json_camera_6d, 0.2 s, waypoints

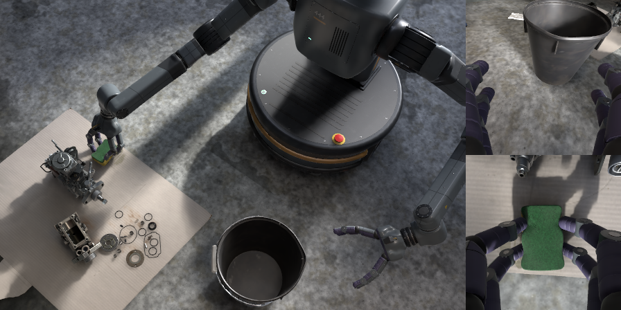R -516 -20 2016, -25 73 64, -84 -49 24, 44, tips 22 -31 176, 22 32 176, -22 33 176, -22 -35 176. L 371 326 1602, -88 38 28, -26 -88 38, 151, tips 22 88 176, 22 -88 176, -22 -88 176, -22 88 176. Camera 1823, 3 -47 -88
{"right": {"position": [-0.516, -0.020, 2.016], "rotation": [-0.488, 0.472, -0.734, -0.836, -0.493, 0.240], "gripper": 0.044, "thumb": [0.022, -0.031, 0.176], "index": [0.022, 0.032, 0.176], "middle": [-0.022, 0.033, 0.176], "ring": [-0.022, -0.035, 0.176]}, "left": {"position": [0.371, 0.326, 1.602], "rotation": [-0.395, -0.265, -0.880, -0.263, -0.885, 0.385], "gripper": 0.151, "thumb": [0.022, 0.088, 0.176], "index": [0.022, -0.088, 0.176], "middle": [-0.022, -0.088, 0.176], "ring": [-0.022, 0.088, 0.176]}}

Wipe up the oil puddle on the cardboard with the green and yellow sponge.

{"right": {"position": [-0.518, -0.033, 2.025], "rotation": [-0.489, 0.474, -0.732, -0.835, -0.497, 0.236], "gripper": 0.029, "thumb": [0.022, -0.029, 0.175], "index": [0.022, 0.029, 0.176], "middle": [-0.022, 0.029, 0.175], "ring": [-0.022, -0.029, 0.175]}, "left": {"position": [0.371, 0.326, 1.602], "rotation": [-0.396, -0.265, -0.879, -0.263, -0.885, 0.385], "gripper": 0.151, "thumb": [0.022, 0.088, 0.176], "index": [0.022, -0.088, 0.176], "middle": [-0.022, -0.088, 0.176], "ring": [-0.022, 0.088, 0.176]}}
